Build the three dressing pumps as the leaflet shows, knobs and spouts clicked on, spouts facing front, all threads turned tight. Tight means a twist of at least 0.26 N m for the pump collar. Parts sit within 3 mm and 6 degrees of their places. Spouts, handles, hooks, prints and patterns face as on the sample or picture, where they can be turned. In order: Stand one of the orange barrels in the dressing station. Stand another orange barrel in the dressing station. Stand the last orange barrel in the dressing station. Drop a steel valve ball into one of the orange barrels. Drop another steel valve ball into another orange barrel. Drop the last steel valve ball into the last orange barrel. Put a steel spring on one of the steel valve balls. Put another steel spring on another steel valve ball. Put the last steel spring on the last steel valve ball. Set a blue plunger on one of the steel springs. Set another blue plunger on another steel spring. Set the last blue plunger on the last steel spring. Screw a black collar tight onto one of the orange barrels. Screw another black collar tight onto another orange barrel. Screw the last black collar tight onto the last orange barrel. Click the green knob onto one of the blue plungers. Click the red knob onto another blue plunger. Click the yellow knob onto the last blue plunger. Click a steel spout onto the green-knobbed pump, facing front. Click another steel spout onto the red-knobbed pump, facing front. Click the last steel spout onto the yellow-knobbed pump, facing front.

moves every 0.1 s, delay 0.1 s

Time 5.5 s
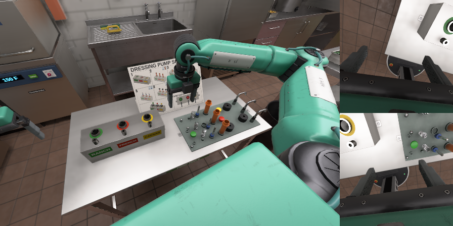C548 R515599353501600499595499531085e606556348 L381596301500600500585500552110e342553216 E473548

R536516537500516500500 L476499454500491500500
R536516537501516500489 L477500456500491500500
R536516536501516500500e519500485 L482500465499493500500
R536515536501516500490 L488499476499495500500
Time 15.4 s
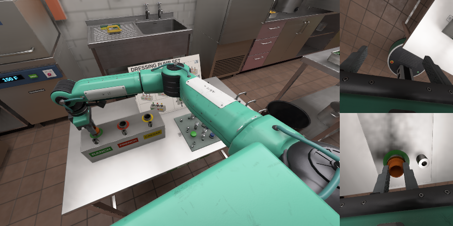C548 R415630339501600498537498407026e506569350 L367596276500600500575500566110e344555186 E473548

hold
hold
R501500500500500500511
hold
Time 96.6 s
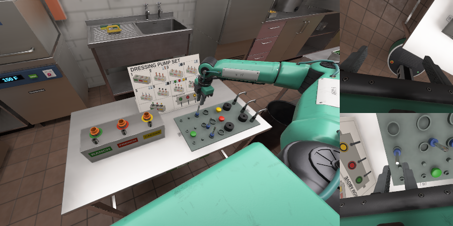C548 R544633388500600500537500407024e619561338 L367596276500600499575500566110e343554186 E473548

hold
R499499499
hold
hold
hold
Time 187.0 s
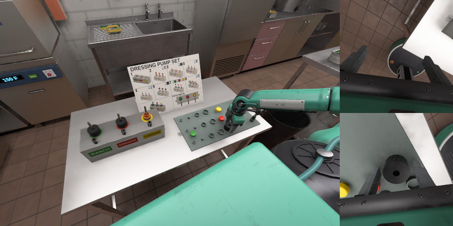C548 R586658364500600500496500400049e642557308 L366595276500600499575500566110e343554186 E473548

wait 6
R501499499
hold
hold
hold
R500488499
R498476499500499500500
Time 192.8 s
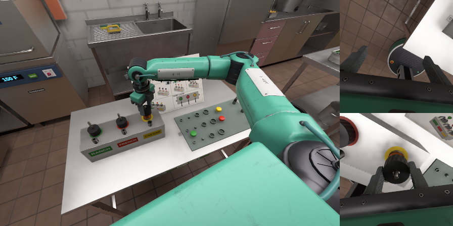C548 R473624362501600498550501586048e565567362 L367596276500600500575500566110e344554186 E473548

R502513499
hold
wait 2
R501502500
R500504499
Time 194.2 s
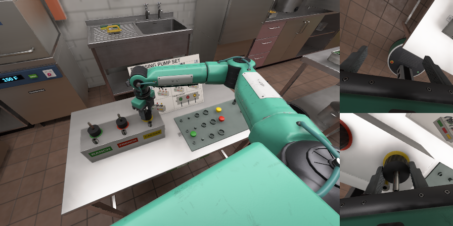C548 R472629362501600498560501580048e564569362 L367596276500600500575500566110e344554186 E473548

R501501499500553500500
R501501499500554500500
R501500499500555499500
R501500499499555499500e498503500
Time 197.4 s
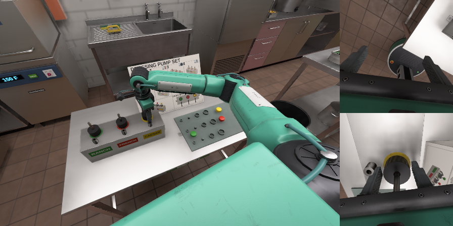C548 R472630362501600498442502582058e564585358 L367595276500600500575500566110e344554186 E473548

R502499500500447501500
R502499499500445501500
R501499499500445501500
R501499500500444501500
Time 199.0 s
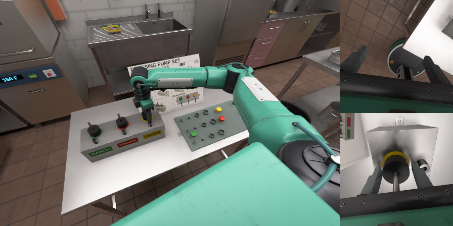C548 R472630362500600498565498424058e565574361 L367595276500600500575500566110e344554186 E473548

R502500499500444501500e497491502
R502500499500444500500
R501499500500444501500
R501499500500444501500
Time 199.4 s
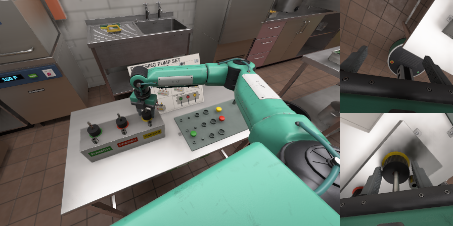C548 R472629362500600498600499496058e565570361 L367595276500600500575500566110e344554186 E473548

R501499500500445501500
R501499499500445501500
R501499499500445501500
R502499499500447501500
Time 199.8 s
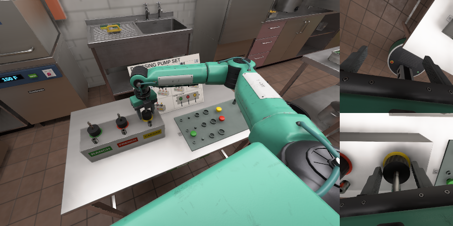C548 R472629362500600498572501569058e565569361 L367595276500600500575500566110e344554186 E473548

R501499499500460500500
R501499500501476500500
R501499500501489500500
hold
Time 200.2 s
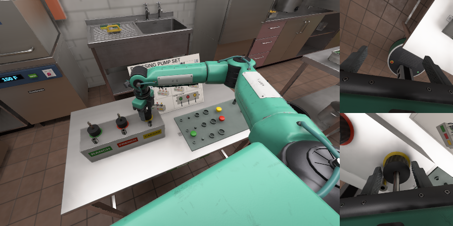C548 R473629362501600498538501592058e564568362 L367595276500600500575500566110e344554186 E473548

hold
R501499499500500501481
hold
hold
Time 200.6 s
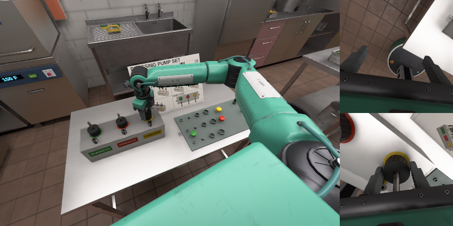C548 R473629362500600498538501593048e565568361 L367595276500600500575500566110e344554186 E473548

hold
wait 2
R501500499500522500500
R501500499500544499500
R501500499499553499500
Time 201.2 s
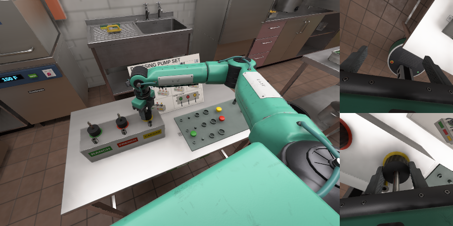C548 R472629362500600498564501577048e565569361 L367595276500600500575500566110e344554186 E473548

R501500499499553499500
R501500499499554499500e498501500
R501500499499554499500
R501500499499554499500
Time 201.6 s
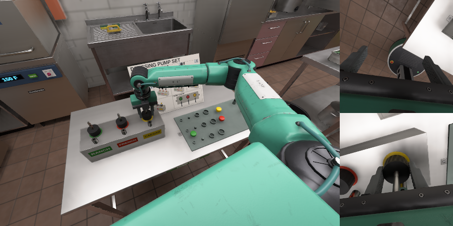C548 R472629362500600499600500509048e565570361 L367595276500600500575500566110e344554186 E473548

R501500499499554499500
R501500499499554499500
R501500499498554499500
R501500499498554499500
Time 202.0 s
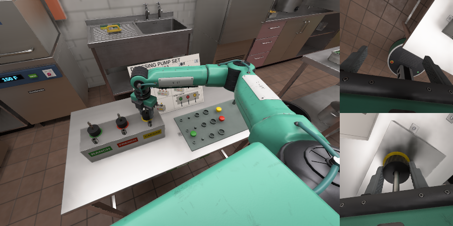C548 R472630362500600500577500436048e565573361 L367595276500600500575500566110e344554186 E473548

R501500499498554499500
R501500499498554499500
R501500499498554499500
R501500499498554499500
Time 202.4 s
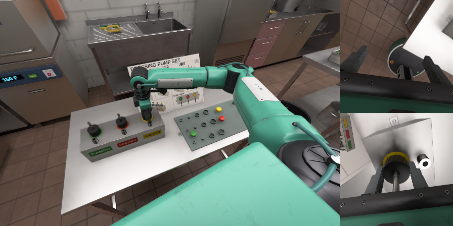C548 R472630362500600500509500400048e565575361 L367595276500600500575500566110e344554186 E473548

R501500499497554500500e498504499
R501500499497554500500
R501500498497554500500
R501500498498554500500
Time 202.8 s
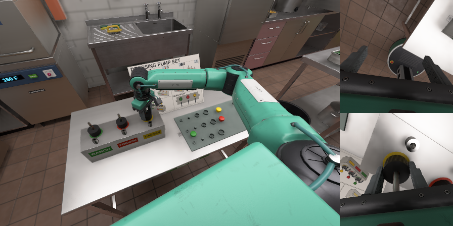C548 R473630362501600500435501424048e564577360 L367595276500600500575500566110e344554186 E473548

R501500498498553501500
R501500498498553501500
R501500498498553501500
R501500498498554501500
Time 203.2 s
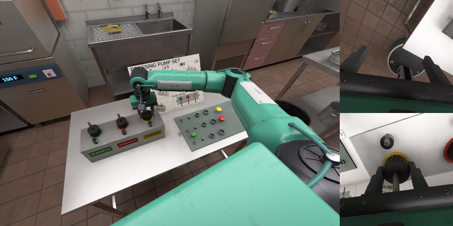C548 R473630362502600500400501492048e564581359 L367595276500600499575500566110e344554186 E473548

R501500498498551501500
R501500498499535501500
R501500498499518501500
R501500498499509501500
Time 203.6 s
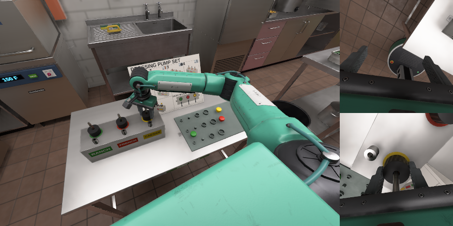C548 R473630362502600499410502543048e564583359 L367595276500600500575500566110e344554186 E473548

R501500498499507501500
R501500498499507501500e500500500
R501500498499507501500
R501500498499507501500
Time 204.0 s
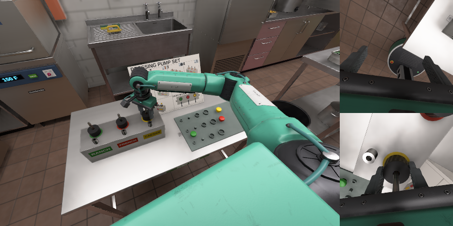C548 R473630362501600499415502553048e564583359 L367595276500600500575500566110e344554186 E473548

R501500498499507501500
R501500498499507501500
R501500498499507501500
R501500498499505501500
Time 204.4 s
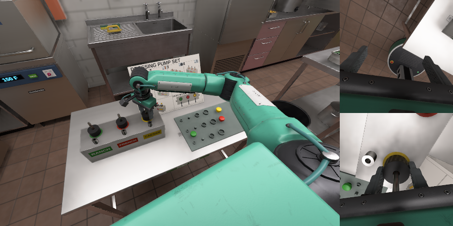C548 R473630362501600499420502560048e564583359 L367595276500600500575500566110e344554186 E473548

R501500498499503501500
R501500498499502501500
R501500498499502501500
R501500498499502501500
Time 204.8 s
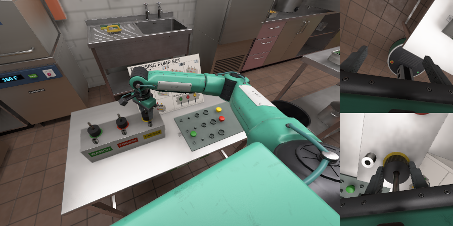C548 R473630362501600499424502565048e564584358 L367595276500600500575500566110e344554186 E473548

R501500498499502501500
R501500498499503501500
R501500498499505501500
R501500498499506501500
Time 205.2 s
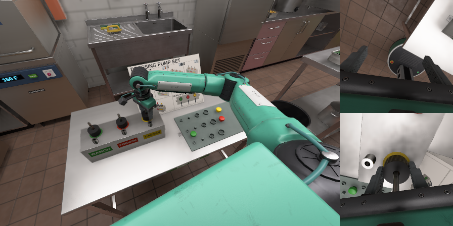C548 R473630362501600499428502569048e564584358 L367595276500600500575500566110e344554186 E473548

R501500498499507501500
R501500498499507501500
R501500498499507501500
R500500498499506501500
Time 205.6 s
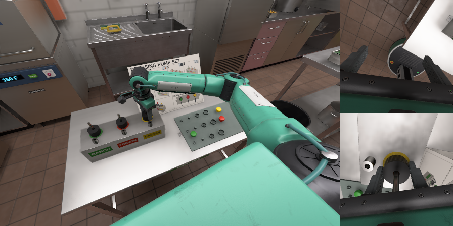C548 R473630362501600498436502577048e564584358 L367595276500600500575500566110e344554186 E473548

R500500498500506501500
R501500498500507501500
R501499499500500500500
hold
hold
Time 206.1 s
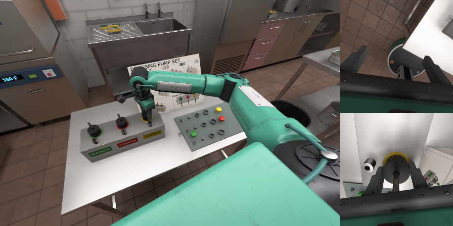C548 R473630362501600498439502579048e564585358 L367595276500600500575500566110e344554186 E473548

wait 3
R501499499500502500500
R501499499500504500500
hold
hold
R501499499500504500510
hold
hold
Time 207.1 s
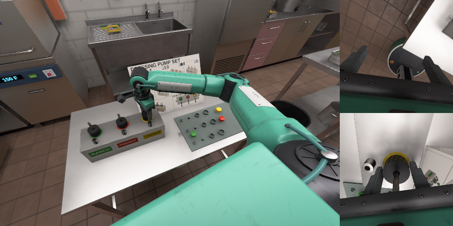C548 R473630362501600498440502580058e564585358 L367595276500600500575500566110e344554186 E473548

hold
R501498500
R501489500
R503479500
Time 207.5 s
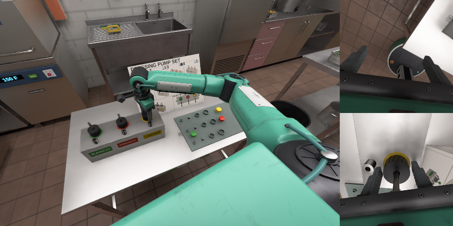C548 R473629362501600498441502581058e563584358 L367595276500600500575500566110e344554186 E473548

R511468498500496500500
R522462496500491500497
R533465495500486500500
R542477493500484500500e538482497
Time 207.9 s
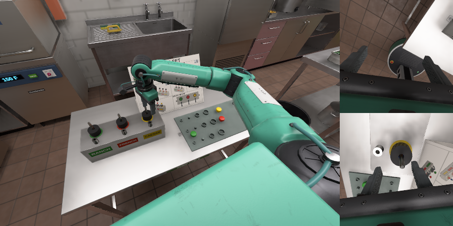C548 R481615361501600499432502573058e570578359 L367595276500600500575500566110e344554186 E473548

R546496493500483500500e546489492
R546515493500482500500e547500487
R543528493500482500500e544506484
R541533493500483500500
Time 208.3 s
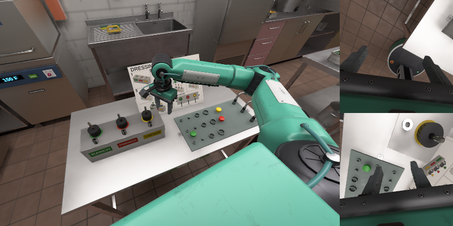C548 R499619358501600500415501553055e589576354 L367595276500600500575500566110e343554186 E473548

R541534493500483500500
R541534493500483501497
R540534493500483501500
R540534493500482500500
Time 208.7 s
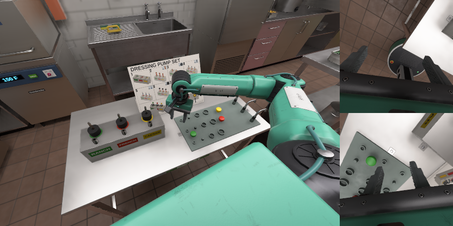C548 R516634355500600500405500531052e607578344 L367595276500600500575500566110e343554186 E473548

R540533494501483500500
R538531494501484500500
R529524495500487500500
R520517496500491500500
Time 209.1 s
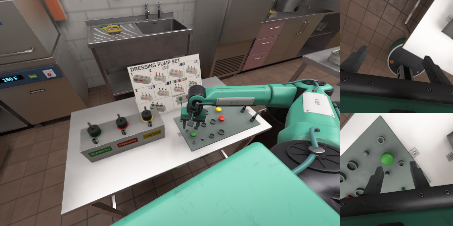C548 R530646352500600500400500508052e620576335 L366595276500600500575500566110e343554186 E473548

R510508498
R503502498500499500500
R501499499
hold
R501500500
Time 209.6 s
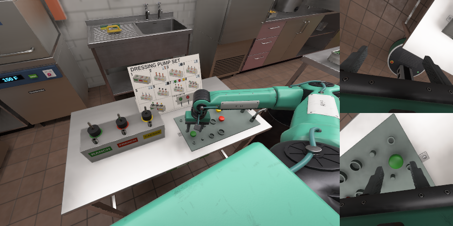C548 R533649352500600500400500504052e622576333 L367595276500600499575500566110e343554186 E473548

R501508500
R501516499
R501520499
R501520499
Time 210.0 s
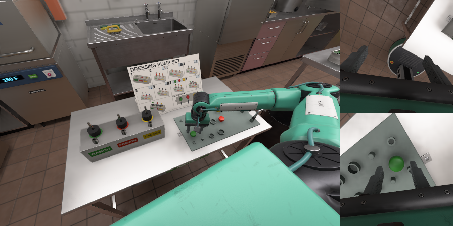C548 R533654352500600500400500504052e621578333 L367595276500600499575500566110e343554186 E473548

R501517499
R500512499
hold
R501501500
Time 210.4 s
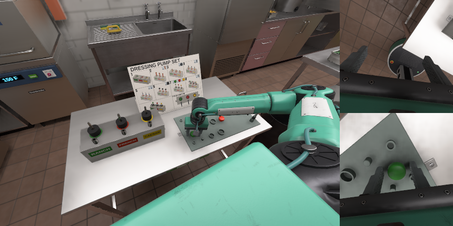C548 R533660352500600500400500504052e620580333 L367595276500600499575500566110e343554186 E473548

hold
R501499499500500500472
R500499499
hold
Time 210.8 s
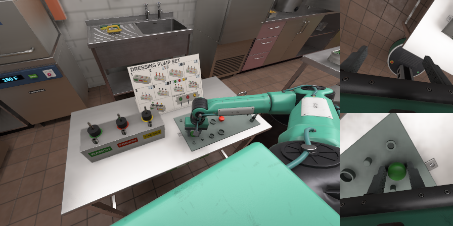C548 R533660352500600500400500504032e620580333 L367595276500600500575500566110e343554186 E473548

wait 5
R500499499
hold
hold
hold
R500488499e501493502
R497476499501499501500
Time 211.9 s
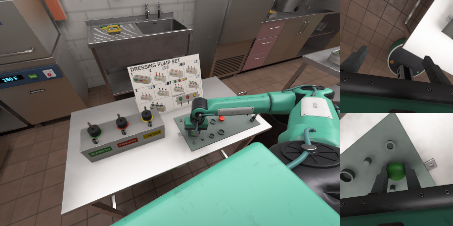C548 R533660352500600500400500504031e620579334 L367595276500600499575500566110e343554186 E473548

R485467498501493500500
R471463495500487500500
R462461495500483500500
R459462495500482500500
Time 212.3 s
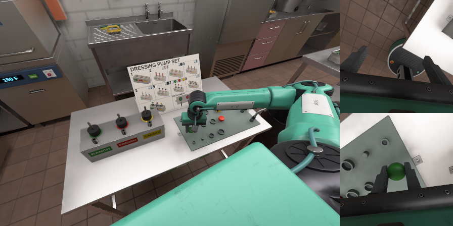C548 R525645351500600501400500491031e614578340 L366595276500600500575500566110e343554186 E473548

R458463494500481500500
R458464493500481500500
R455467493500482500500e451495527
R453471494500482500500
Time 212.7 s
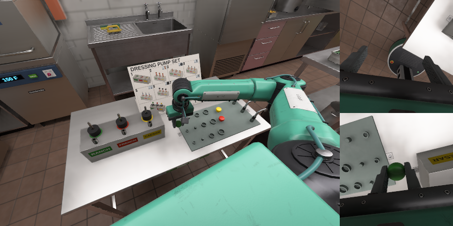C548 R507630349500600500407500464031e596577351 L367595276500600499575500566110e343554186 E473548

R450476493500481500500
R449480493500481500500
R448482493500482500500
R447482493501482500500
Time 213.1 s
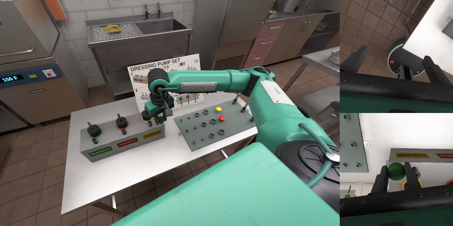C548 R485621347500600500420500440031e573576359 L367595276500600499575500566110e344554186 E473548

R448483492501482500500
R448483492500481501500
R449482493500481501500
R449482494501481501500
